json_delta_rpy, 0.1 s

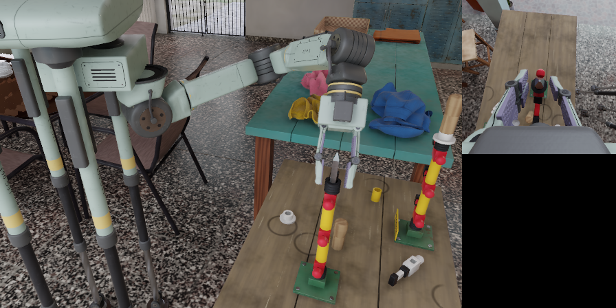R 644 -309 296, -14 -55 -82, -97 25 0, 42. Base. Camera 463 -884 697, -2 85 -52, 100 1 -2

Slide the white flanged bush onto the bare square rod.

{"arm": {"position": {"x": 1.6, "y": 6.8, "z": 0.7}, "grip": 0.46}}
